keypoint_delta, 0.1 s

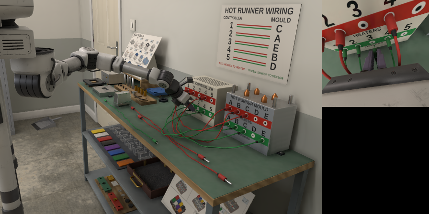R 164 440 1289, 61 71 35, 48 2 -88, 11. Base. Camera 505, 1 32 95, 100 -3 0

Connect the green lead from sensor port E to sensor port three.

R507496505499506491490505510
